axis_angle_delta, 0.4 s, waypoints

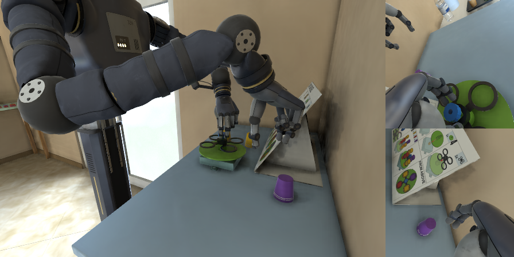R 601 -85 183, 0 1 -100, 64 77 1, 60, tips 15 10 124, 24 84 125, 6 84 125, -10 40 66, -21 39 59. L 419 114 110, -1 0 -100, -53 85 1, 37, tips 15 -21 124, 24 -73 125, 6 -72 125, -10 -41 66, -21 -39 60. Base. Camera 634 -495 336, -46 83 -30, 88 47 -4

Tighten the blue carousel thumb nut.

right position: 0.0 0.0 0.0; rotation: -0.54 0.44 -0.72 0.3; gripper: 6.0; thumb: 0.0 0.0 0.0; index: 0.0 0.1 0.0; middle: 0.0 0.0 0.0; ring: 0.0 0.0 0.0; little: 0.0 0.0 -0.1
left position: 0.0 0.0 0.0; rotation: 0.01 -0.01 1.00 44.2; gripper: 3.7; thumb: 0.0 -0.1 0.0; index: 0.0 0.0 0.0; middle: 0.0 0.0 0.0; ring: 0.0 0.0 0.0; little: 0.0 0.0 0.0
base: 0.0 0.0 0.0
